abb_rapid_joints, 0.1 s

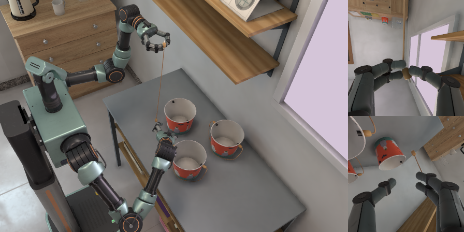R joints 12 51 128 89 -67 -87, 486 -178 300, 44 76 -49, -67 63 38, 38, tips 0 -28 146, 12 27 146, -12 27 146. L joints 84 -12 84 64 -96 -102, 533 -71 699, 20 -96 -18, 98 20 0, 6, tips 0 13 129, 12 -8 130, -12 -13 130. Torso joints 696. Base. Camera -13 -1003 1576, 35 53 -77, 86 -51 4
T_ROB_R: MoveAbsJ [12.2,50.7,128.0,88.6,-66.6,-86.9], vmax, fine, tool0;
T_ROB_R: g_MoveTo 38.3;
T_ROB_R: Set_thumb [0.0,-28.3,145.6];
T_ROB_R: Set_index [11.5,27.1,146.5];
T_ROB_R: Set_middle [-11.5,27.0,146.5];
T_ROB_L: MoveAbsJ [83.8,-12.2,83.5,64.1,-96.0,-102.3], vmax, fine, tool0;
T_ROB_L: g_MoveTo 6.3;
T_ROB_L: Set_thumb [0.0,13.3,129.4];
T_ROB_L: Set_index [11.5,-7.8,129.6];
T_ROB_L: Set_middle [-11.5,-12.5,130.3];
Set_torso [695.8];
Set_base [0.0,0.0,0.0];

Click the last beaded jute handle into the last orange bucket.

T_ROB_R: g_MoveTo 38.4;
T_ROB_R: Set_thumb [0.0,-28.4,145.6];
T_ROB_R: Set_index [11.5,26.9,146.4];
T_ROB_R: Set_middle [-11.5,27.2,146.4];
T_ROB_L: g_MoveTo 2.4;
T_ROB_L: Set_thumb [0.0,10.3,128.4];
T_ROB_L: Set_index [11.5,-7.7,129.7];
T_ROB_L: Set_middle [-11.5,-10.5,130.3];
